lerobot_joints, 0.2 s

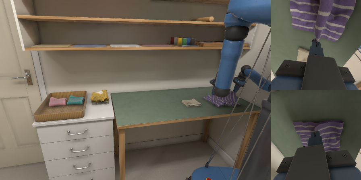R joints -6 7 101 1 -95 81, 519 -161 110, 21 5 -98, -94 -26 -22, 3. L joints -26 1 108 -8 -99 -50, 445 73 110, 21 5 -98, -94 -26 -22, 2. Torso joints 758. Base. Camera -848 753 620, 93 2 -36, 3 -100 2
{"right_j1.pos": -6.4, "right_j2.pos": 6.9, "right_j3.pos": 100.8, "right_j4.pos": 1.5, "right_j5.pos": -95.3, "right_j6.pos": 81.4, "right_grip.pos": 3, "left_j1.pos": -25.8, "left_j2.pos": 0.7, "left_j3.pos": 108.2, "left_j4.pos": -8.0, "left_j5.pos": -99.2, "left_j6.pos": -50.5, "left_grip.pos": 2, "t1.pos": 758.1, "forward.pos": 0.0, "left.pos": 0.0, "turn_left.pos": 0.0}

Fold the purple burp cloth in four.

{"right_j1.pos": -6.9, "right_j2.pos": 11.0, "right_j3.pos": 93.7, "right_j4.pos": 0.7, "right_j5.pos": -95.6, "right_j6.pos": 81.2, "right_grip.pos": 0, "left_j1.pos": -23.1, "left_j2.pos": 4.1, "left_j3.pos": 102.3, "left_j4.pos": -5.6, "left_j5.pos": -99.4, "left_j6.pos": -52.5, "left_grip.pos": 0, "t1.pos": 758.1, "forward.pos": 0.0, "left.pos": 0.1, "turn_left.pos": 0.0}
